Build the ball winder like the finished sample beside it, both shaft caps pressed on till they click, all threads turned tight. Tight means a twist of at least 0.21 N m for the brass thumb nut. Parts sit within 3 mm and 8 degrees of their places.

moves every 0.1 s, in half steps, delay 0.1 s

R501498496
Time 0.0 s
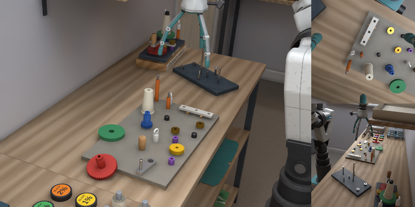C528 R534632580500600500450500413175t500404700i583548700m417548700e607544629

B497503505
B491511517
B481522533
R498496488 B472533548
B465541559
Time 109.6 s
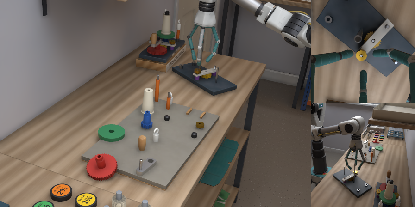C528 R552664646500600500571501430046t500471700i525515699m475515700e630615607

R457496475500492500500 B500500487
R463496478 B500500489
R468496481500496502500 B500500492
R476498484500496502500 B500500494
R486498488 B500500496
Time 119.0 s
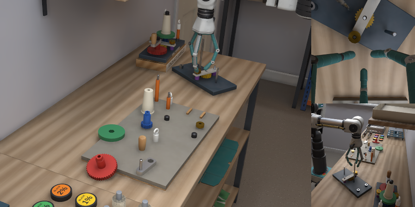C528 R550666630499600500555500417037t500475699i522511699m479514700e637591610

R492504349500494500500
R492506349e490500499
R492508349498494500500e482500497
R492508351e475500494
R492510351498496500500
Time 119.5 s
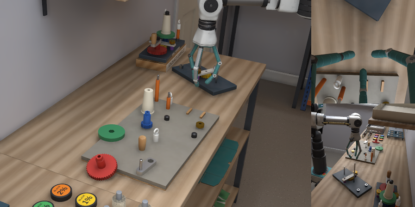C528 R548668601499600501558501418039t500474699i523513699m478513700e638591610

R492508351500496500500
R494510349500494500500
R492510351
R492510353498494500500
R493508361e435504478
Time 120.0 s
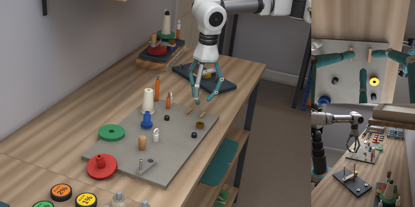C528 R546670572499600501560501420039t500474699i523513699m478513700e629592608

R495508384e442502479
R497506411500498500500
R498502445
hold
R500498488
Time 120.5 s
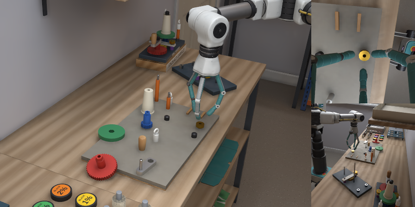C528 R545672552499600501562501421039t500474699i523513699m478513700e617592604

hold
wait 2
R502508498
R504520499
R504536499
R502544498
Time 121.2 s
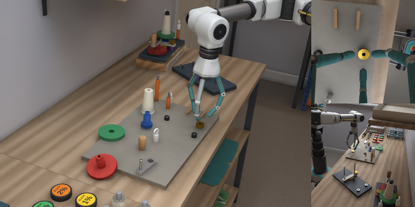C528 R545672552499600500562501422039t500474699i523513699m478513700e617593604

R503544496
R503536496t500502500i498499500m502498500
R500524498t500504500i493497500m504497500
Rt500504500i492496500m504498500
Rt500504500i496498500m505498500
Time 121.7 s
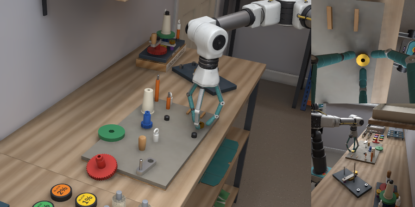C528 R546681552499600501562501422034t500476699i521511699m480511700e616597604

Rt500504500i497498500m504498500
Rt500504500m503498500
Rt500502499i496498499m503498498
Rt500506498i491495497m509495497
Rt500510496i485492494m515491494
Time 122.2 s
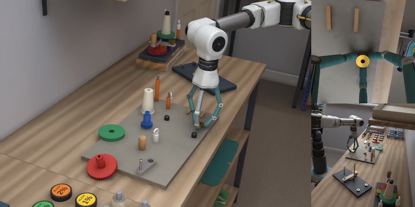C528 R545682552499600500562501422024t500481699i515509699m484509699e616597604

R503492505t500511497
R507480519i486492495
R513468548t500510497i487491495
R520458580
R526456607t500508498i490492496m512493496
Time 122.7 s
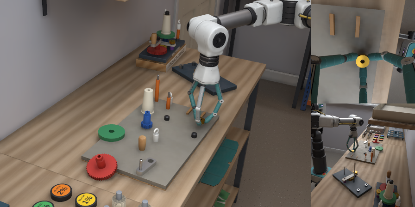C528 R546679556499600500562501422021t500482699i514509699m485509699e619596605

R530458624t500506498i492494497m509495497
R531460632e586482523
R532464634e580482518
R532466636
R534468637
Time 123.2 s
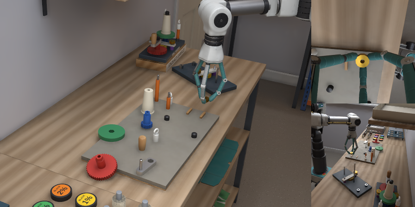C528 R552671582499600500562501422022t500481698i514508699m485509699e635593610

R532468636
R532468636
R532470636
R534470639
R534472639
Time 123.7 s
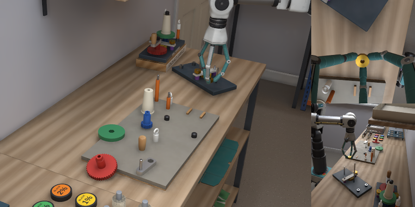C528 R559666609499600500562500422022t500481698i514508699m485509699e647591612

R534472639
R534474637e508490501
R534476637
R532480636
R531484632
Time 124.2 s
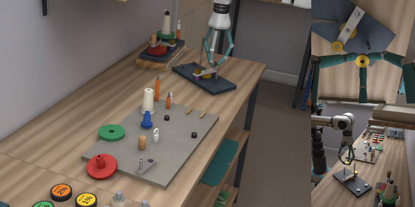C528 R565661638499600500562500422022t500481698i514508699m485509699e651590612

R527498613
R522516582t500507498i491493497m509494497
R513536548t500509498i490492496m511493496
R507548523t500507498i492494497m509494497
R503544507i492494497
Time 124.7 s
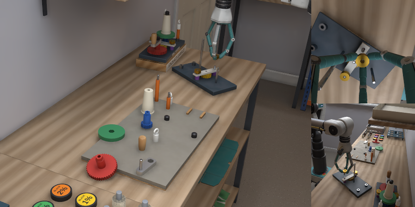C528 R569664657499600500562500422022t500481699i514508699m485508699e648590612

R502528500
Rm508495497
hold
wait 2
R503498496
R505502495502500500500
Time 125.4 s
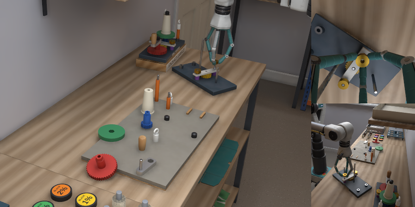C528 R570669658499600500562501422022t500481699i515508699m485508699e648593612

R505506495
R503508494
R501510496502500500500
R501510496
R501512496
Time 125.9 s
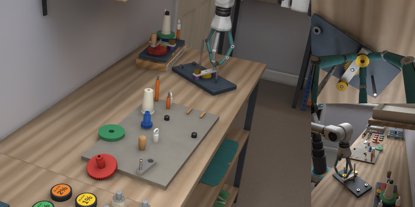C528 R570671658499600501562501422022t500481699i515508699m485508699e649593612

R503512496
R503510496
hold
hold
hold
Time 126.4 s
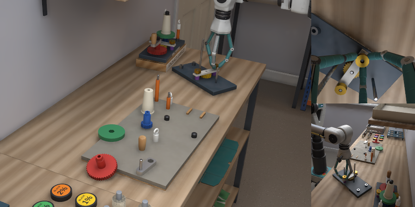C528 R570673658499600502562502422022t500481699i515508699m485508699e649594612

R500496498498534500500t500508498i491493496m509494497
R498496500496570499500
R498496500498598500500
R500496500498610500500i490494497m509493497
R500496498500614500500i489493496e492498499
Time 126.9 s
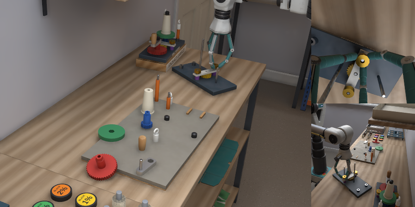C528 R570673658500600500538500407022t500481699i515507699m485509699e647594612

R502496498500602502500t500506498i491495497m507494497
R505496497502538510500t500502499i497498499m503498499
R509496497505462521500t500499500i501500500m500501500
R510496498512402528500t500499500i501500500m499501500
R510498498518374529500t500498500i502500500m499501500
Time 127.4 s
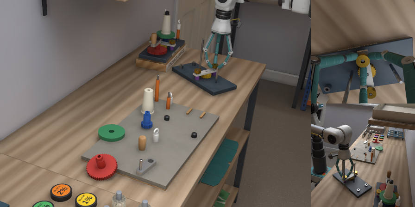C528 R570673658496600501493501400024t500481698i516509699m484510699e651594612

R507496497521360521500t500497500i502500500m498501500
R505496495525354510500t500499500
R501496496528350502500e508502499
R501498496529348498500t500500501i502502500m498501500
R501496496529348496500t500498501
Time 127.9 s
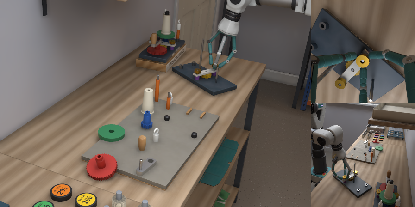C528 R570673658481598502568515428029t500478698i518509699m482511699e662596612

R501496496531348497500i502502500
R501496496531348497500m499500500
R501496496531346497500
R501496496531346497500
R501498496529346496500
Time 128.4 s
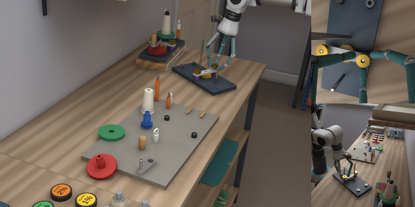C528 R570673658481598503595518526033t500477699i520511699m480512699e662596612

R501498496529348496500e494500501
R500496498529348496500t500503500i498500500m502499500
R500496498531348497500t500505500i496499500m504497500
R502496498529354496500t500505500
R501496496521394497500t500505500i497498500m504498500
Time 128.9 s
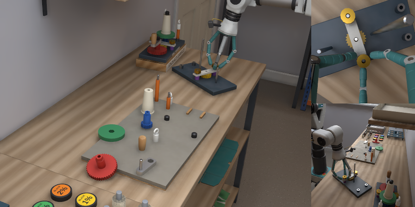C528 R570673658481598502513500599029t500480699i519511699m482511699e662596612

R501496496512440498500i497498500m504498500
Rt500503499i496497499m504498499
R502498498502492500500t500507497i492495497m510495496
R502498498t500512496i487492495m516492494
Ri487492495
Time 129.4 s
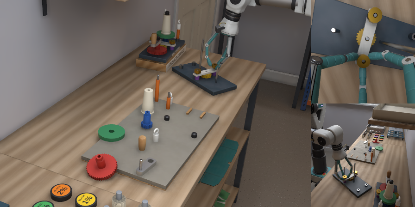C528 R570673658481598503467491594023t500483699i516509699m484509700e662597612

Rt500511496i486493495
R500496498496524501500t500511496m515491494
R500496498488566502500i485493495m516491494
R500496498479608503500t500512496i484493494m517490493
R500496498475632502500m516489494e492498501
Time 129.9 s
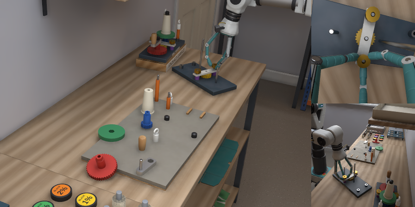C528 R570673658481598502478493597022t500484699i516508699m485509699e662597612

R500496498473642504500i483495494m515489494
R500496498471646504500
R501496496471646504500
R501496496471646504500
R501496496471646504500t500513496i483497495m515489494
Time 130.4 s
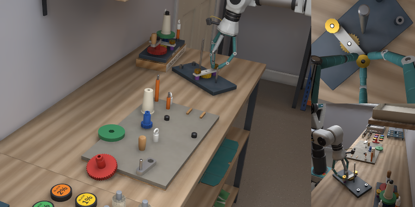C528 R570673658481598502566511574021t500483699i516507698m485509699e662597612

R503496496471648504500e498498500
R503498496471648504500
R503496496471648504500m515488494
R501496494473646504500
R501496494473646504500
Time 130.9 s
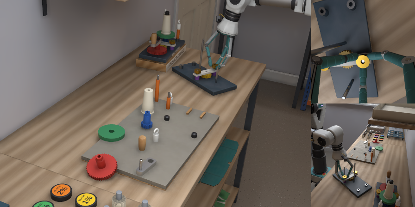C528 R570673658481598502598519491021t500483699i515508698m485509699e662596612

R501496494471646504500i485498496m516488493
R501496494471646506500e496498501
R499496494471648506500
R499496494471648506500i487496497m518489493
R499496494471648504500
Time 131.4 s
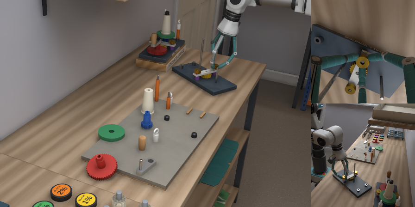C528 R570674658481598502543510410021t500484699i513509697m483508699e662596612

R497496493471646504500
R497496495471646504500
R497496495473646506500m519488491
R497496495473646506500e498498500
R497496495473646506500
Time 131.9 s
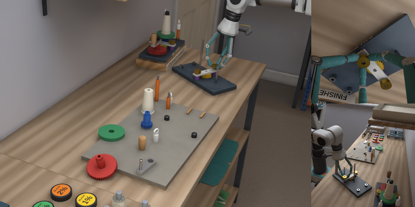C528 R571674658482598502438490422021t500485698i514510698m483509700e662596612

R497496495471646506500
R497498495471646506500t500510497i484494495m517487492
Rt500505499i492497498m509493497
R496498497498514502500t500501500i500500499m500500501
R498498498514432500500t500499500i501501500m499501500
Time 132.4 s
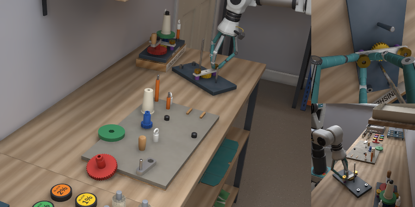C528 R570674658481598502402481509021t500484698i515509699m484509699e662595612

R498498498523380497500t500499500i501502500m499501500
R498498498527360498500t500499499i502502500m498501499
R498496498529354496500t500499500i503502500m498502500e496500499
R501496496529354496500t500499500i502501500
R501494496529354496500t500499500m499501500
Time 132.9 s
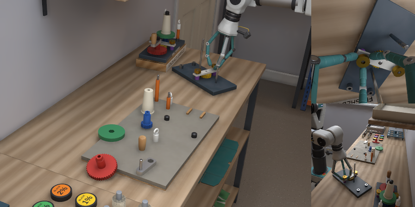C528 R570674658481598502418485444028t500481698i517512699m481511700e662596612

R501496496529354496500
R500498498529352496500
R500498498529352496500t500499500m499500500
R501496496529354496500t500498501i501500500
R501496496529354498500t500497501i502500500e496500501
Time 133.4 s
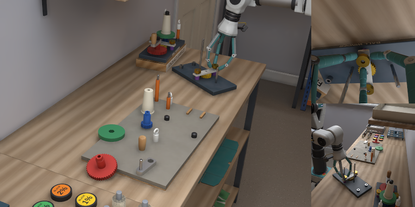C528 R570674658481598502504503400031t500480698i518512699m480512700e661596612

R501496496529354498500
R502496498529354498500
R503496496529354496500
R503496496529354496500
R501496496529352496500i500500501
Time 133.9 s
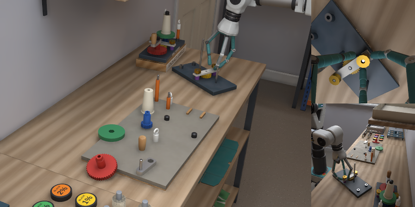C528 R570674658481598502586518452034t500477699i520512699m480512700e662596612

R501498496529352496500
R500496498529352498500
R500496498529354498500e498500500
R500498498529354496500
R501498496529354496500
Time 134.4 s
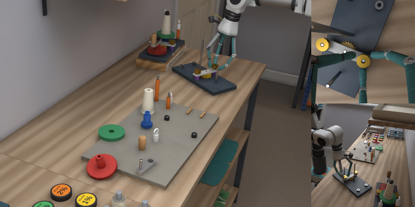C528 R570674658481598502585515551034t500477699i520512700m480512700e662597612

R501496496529354496500
R501496496529354496500t500504501i495497500m505498500
R503496496529354498500
R501496496525376498500t500505500i495497500m505497500
R501498496516420498500t500502499i498498499m502499499
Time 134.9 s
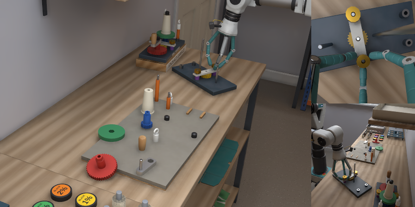C528 R570674658481598502502498600027t500480700i517510700m483510700e662597612

R500496498t500506498i492495497m508496497
Rt500511496i486491494m515493494
R500496498500496500500t500513495i483489493m519492493
Rm518493494
Rt500512496
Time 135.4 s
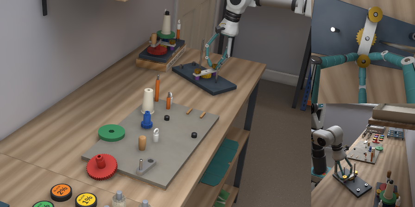C528 R570674658481598502467491594022t500483699i515509699m484507699e662597612

Rm518494494
R501494496500508500500t500511497
R501494496492544501500
R500494498484588502500e496496499
R500494498477622505500
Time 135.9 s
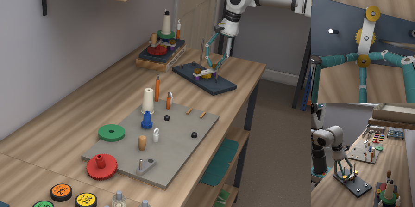C528 R570674658481598502478493597021t500483698i516508699m485508699e662597612

R500494498473638504500t500507498i487494495m511496497
R501496496473644504500t500509497i486495495
R498496498471646504500t500510497i484494494m513495496
R500496498471648504500t500512497i482493494m515493495
R500496498471648504500t500512496i482492493m516492494e496498499
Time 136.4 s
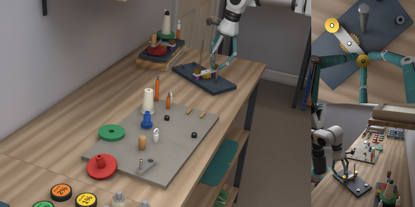C528 R570674658481598502566511574022t500482699i515508699m485509699e662597612

R500496498473648504500
R500496498473646504500i482493494
R500496498473646504500
R502496498471646504500
R503498496471648504500t500509497i486494496m515493495
